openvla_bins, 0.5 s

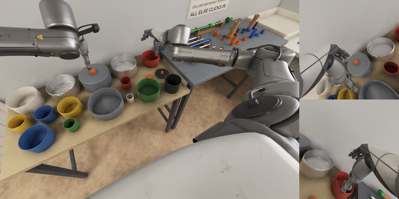R 0 -309 726, -30 24 93, -56 -83 3, 104, tips 9 -10 133, 25 112 135, 7 113 135, -11 113 131. L -285 -188 567, 0 57 82, 47 72 -50, 104, tips 9 10 133, 25 -112 135, 6 -113 135, -11 -113 131. Base. Camera 623, 0 -57 -82

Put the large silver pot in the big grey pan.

50 152 123 120 118 94 255 128 128 128 128 128 128 128 128 128 128 128 128 128 128 128 128 128 128 255 128 128 128 128 128 128 128 128 128 128 128 128 128 128 128
